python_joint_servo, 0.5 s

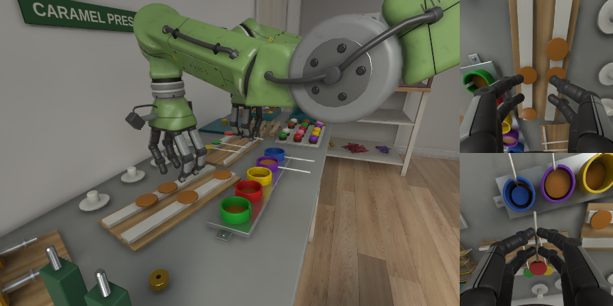R joints -9 4 39 65 128 137 53, 533 -124 79, 1 0 -100, 9 100 0, 0, tips 18 -9 147, 18 8 147, -18 9 147, -18 -8 147. L joints -7 12 33 62 130 136 -50, 557 138 78, -1 -1 -100, 99 -11 -1, 41, tips 18 28 146, 18 -29 146, -18 -29 146, -18 29 146. Torso joints 753. Base. Camera 227 461 298, 49 -78 -39, -85 -52 -3
right.servo_j([-0.164, 0.070, 0.684, 1.127, 2.239, 2.383, 0.923])
right.gripper.move(0.000)
right.move_thumb(0.018, -0.009, 0.147)
right.move_index(0.018, 0.008, 0.147)
right.move_middle(-0.018, 0.009, 0.147)
right.move_ring(-0.018, -0.008, 0.147)
left.servo_j([-0.121, 0.204, 0.571, 1.082, 2.261, 2.368, -0.879])
left.gripper.move(0.041)
left.move_thumb(0.018, 0.028, 0.146)
left.move_index(0.018, -0.029, 0.146)
left.move_middle(-0.018, -0.029, 0.146)
left.move_ring(-0.018, 0.029, 0.146)
torso.move(0.753)
base.move(0.000, 0.000, 0.000)

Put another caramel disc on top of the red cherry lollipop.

right.servo_j([-0.418, -0.133, 0.764, 1.298, 2.164, 2.487, 1.004])
right.move_thumb(0.018, -0.005, 0.145)
right.move_index(0.018, 0.002, 0.144)
right.move_middle(-0.018, 0.003, 0.144)
right.move_ring(-0.018, -0.002, 0.145)
left.servo_j([-0.006, 0.427, 0.383, 0.911, 2.409, 2.129, -0.842])
left.move_thumb(0.018, 0.029, 0.146)
left.move_middle(-0.018, -0.028, 0.146)
